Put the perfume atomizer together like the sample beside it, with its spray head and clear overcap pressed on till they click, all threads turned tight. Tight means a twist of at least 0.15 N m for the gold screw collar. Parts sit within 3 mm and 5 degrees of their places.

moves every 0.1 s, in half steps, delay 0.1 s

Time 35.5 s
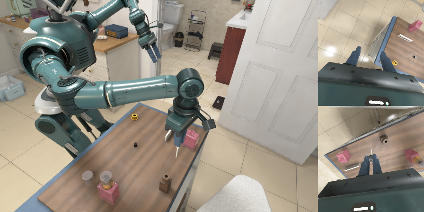C537 R525617356500600500438500422011e450575356 L503604482548586480469495405057e457546564

R552492592
R552492592500496500500
R549494586500496500500
R544498579500496500500
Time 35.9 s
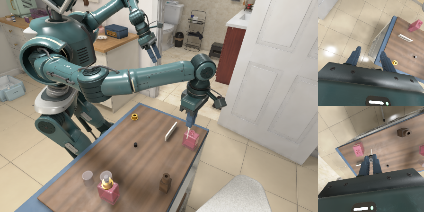C537 R537615379499600500441500419011e465573373 L503604482548586480469495405057e457546564

R530510552
R514520525500498500500
R504516506
hold
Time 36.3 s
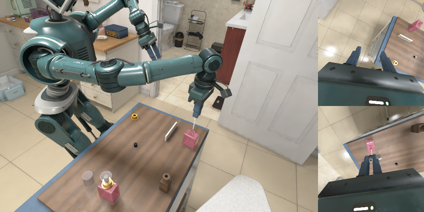C537 R543617389499600500443500418011e469574379 L503604482548586480469495405057e457546564

R500500500
hold
R500502500
R502514498
R504526496
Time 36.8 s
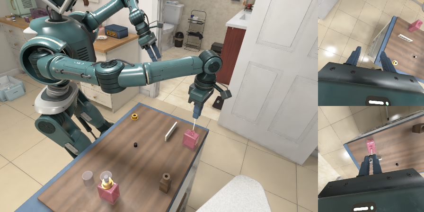C537 R543618389499600500443500418011e470574379 L503604482548586480469495405057e457547564

R502530496
R500528498
R500534500
R500542500
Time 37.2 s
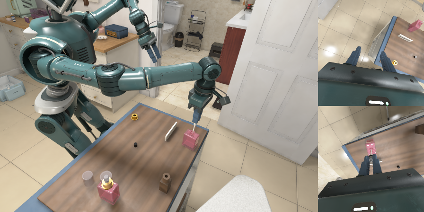C537 R543624388499600500443500418011e469578378 L503604482548586480469495405057e457547564

R500548500
R500550500
R502542500
R502550500
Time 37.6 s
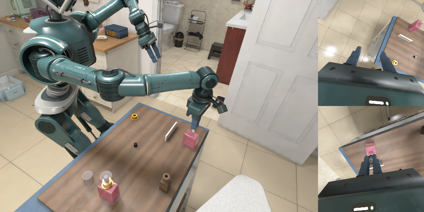C537 R543631388500600500443500418011e469580378 L503603482548585480469495405057e457546564

R502560500
R502568500
hold
R502570498
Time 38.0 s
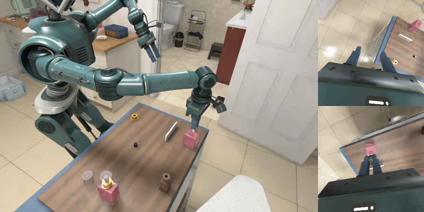C537 R543631388502600500443501418011e469581378 L502603482548585480469495405057e457546564

hold
R508510495500500502500 L510506495
hold
hold
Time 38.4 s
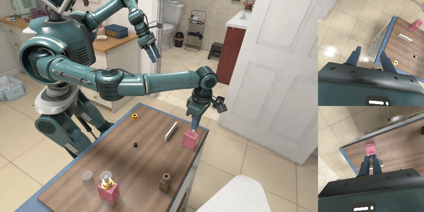C537 R544631388501600500443500418011e469581378 L503604482548586480469495405057e457547564

hold
hold
hold
R500500502
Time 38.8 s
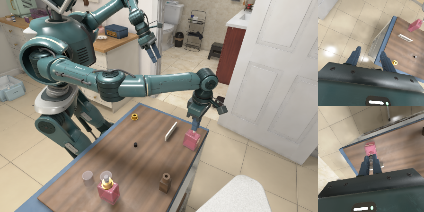C537 R544633388501600500443500418011e469581378 L503604482548585480469495405057e457547564

R494496504
hold
hold
hold
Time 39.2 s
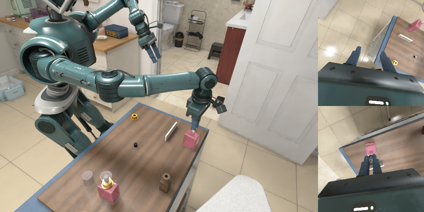C537 R543632388501600500443500418011e469581377 L503604482548586480469495405057e457547564

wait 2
R498504500
hold
R498508500
R500514500
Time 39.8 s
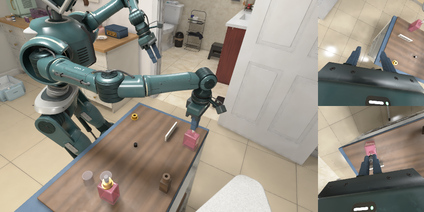C537 R543632388501600500443500418011e469581377 L503604482548586480469495405057e457547564

R500520500
R500522500
R500520500
R500516500
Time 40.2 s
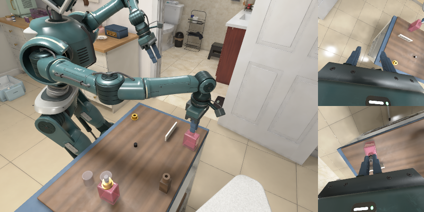C537 R543636389501600500443500418011e468583376 L503604482548586480469495405057e457547564

R500510500
hold
hold
R500510500500500500540
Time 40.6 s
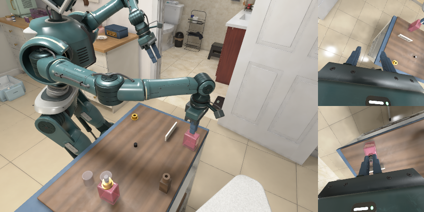C537 R543637389501600500443501418011e468583376 L503604482548585480469495405057e457547564

R500510500500500500540
R500510498500500502540
R500510498500500502539
R500512498
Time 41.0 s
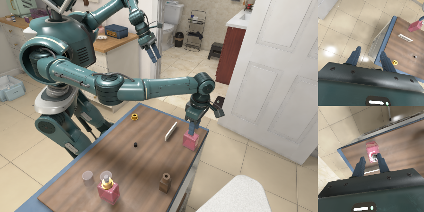C537 R543637389501600500443501418039e468583376 L503604482548585480469495405057e457547564

hold
hold
hold
hold
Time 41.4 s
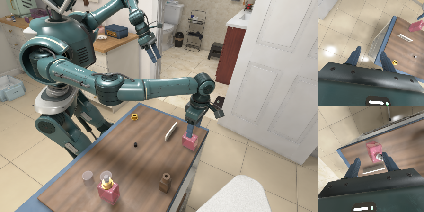C537 R543637389501600500442500418065e468583376 L503604482548586480469495405057e457547564

hold
R500508500500500500460
R500506500500500500460
R500498500502500500460
R500498500502500500465
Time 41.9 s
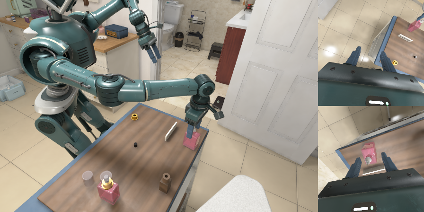C537 R543639388501600499442500418055e468584376 L503604482548586480469495405057e457547564

hold
hold
hold
hold
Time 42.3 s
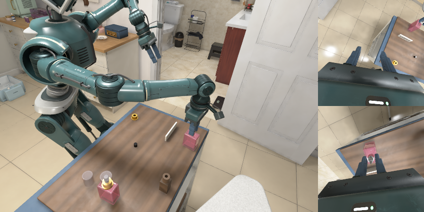C537 R543638388501600500442501418020e468584376 L503604482548586480469495405057e457547564

R500496500
R500490500
R500488500
hold
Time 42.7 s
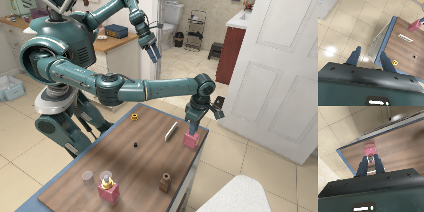C537 R543637388501600500442501418020e468583376 L503604482548586480469495405057e457547564

R500498500
hold
hold
R500502502500500500540
R500502500500500500540
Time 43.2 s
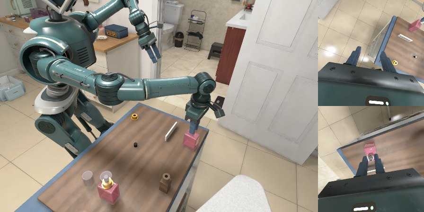C537 R543636388501600500442501418020e468583376 L503604482548586480469495405057e457547564

R500500500500500500540
R500500500500500500534
hold
hold
